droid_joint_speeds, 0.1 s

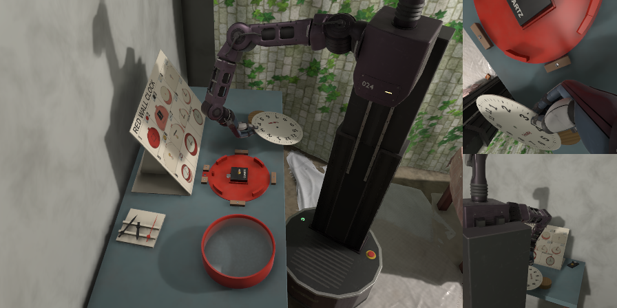R joints 59 75 -118 77 125 -72 22, 177 -372 92, -76 63 -13, 9 -9 -99, 0, tips 12 36 104, 19 43 105, 5 44 103, -9 36 47, -18 35 43. Torso joints 886. Base. Camera 1151 167 1092, -58 -39 -72, -56 83 1

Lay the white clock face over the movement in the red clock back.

[-0.26, 0.09, 0.12, -0.22, 0.67, 0.07, 0.08, 1.00, 0.000, 0.000, 0.000, 0.000, 0.000, 0.000, -0.005, 0.009, 0.009, 0.000, 0.000, 0.000, 0.000, 0.000, 0.000, 0.000, 0.000, 0.000, 0.00]
